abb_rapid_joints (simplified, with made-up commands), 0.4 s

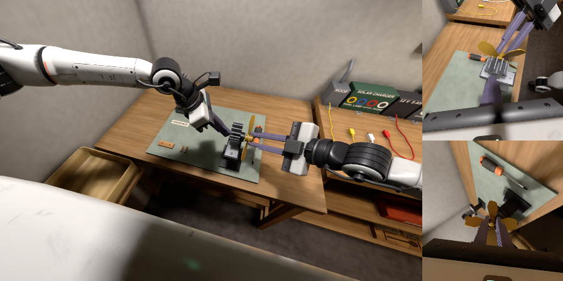R joints 69 58 -91 123 -123 23 150, 464 -39 164, 42 74 -52, -79 2 -62, 20. L joints 95 47 -104 113 -89 44 -4, 471 55 164, 21 -53 -82, -93 -37 0, 0. Torso joints 393. Base. Head 15 53. Camera 142 19 553, 58 16 -80, 26 -97 0
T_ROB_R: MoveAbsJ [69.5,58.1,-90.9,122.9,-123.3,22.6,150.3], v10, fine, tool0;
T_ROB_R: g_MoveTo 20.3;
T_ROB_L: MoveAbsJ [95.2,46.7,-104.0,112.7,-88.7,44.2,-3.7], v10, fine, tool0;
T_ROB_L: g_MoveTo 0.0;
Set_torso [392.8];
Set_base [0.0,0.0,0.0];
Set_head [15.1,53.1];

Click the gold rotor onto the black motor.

T_ROB_R: MoveAbsJ [69.9,58.9,-91.5,122.6,-121.6,21.9,148.6], v20, fine, tool0;
T_ROB_R: g_MoveTo 0.0;
T_ROB_L: MoveAbsJ [94.7,48.2,-103.6,112.4,-86.8,44.6,-7.0], v30, fine, tool0;
Set_base [-0.1,0.0,0.0];
